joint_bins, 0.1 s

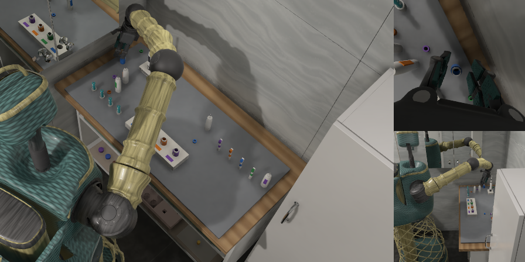R joints 110 -9 45 58 154 61 100, 844 261 93, -14 25 -96, 87 50 0, 46. Torso joints 576. Base. Camera -406 -568 1688, 54 17 -82, 47 -88 13

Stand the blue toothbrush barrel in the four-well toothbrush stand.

124 129 132 127 120 128 131 106 129 128 128 128
